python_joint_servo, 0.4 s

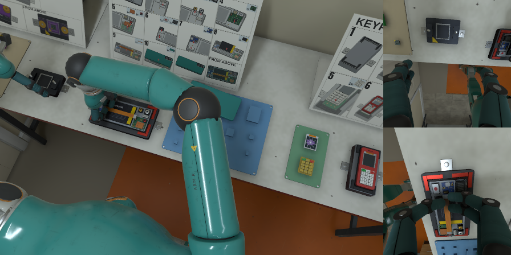R joints 136 12 -94 74 114 -75 87, 420 180 889, 0 0 -100, 100 -4 0, 3, tips 0 -12 129, 12 9 130, -12 9 131. L joints 56 119 -20 118 -62 87 -58, 380 392 990, 1 -1 -100, 0 -100 1, 126, tips 0 75 145, 12 -74 147, -12 -74 147. Torso joints 392. Base. Camera 134 -175 1794, 31 10 -94, 29 -96 -1
right.servo_j([2.378, 0.206, -1.644, 1.283, 1.989, -1.302, 1.524])
right.gripper.move(0.003)
right.move_thumb(0.000, -0.012, 0.129)
right.move_index(0.012, 0.009, 0.130)
right.move_middle(-0.012, 0.009, 0.131)
left.servo_j([0.972, 2.070, -0.345, 2.061, -1.085, 1.520, -1.019])
left.gripper.move(0.126)
left.move_thumb(0.000, 0.075, 0.145)
left.move_index(0.012, -0.074, 0.147)
left.move_middle(-0.012, -0.074, 0.147)
torso.move(0.392)
base.move(0.000, 0.000, 0.000)

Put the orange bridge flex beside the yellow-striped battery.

right.servo_j([2.372, 0.205, -1.647, 1.286, 1.982, -1.295, 1.527])
right.gripper.move(0.000)
right.move_thumb(0.000, -0.010, 0.128)
right.move_index(0.012, 0.007, 0.130)
right.move_middle(-0.012, 0.007, 0.130)
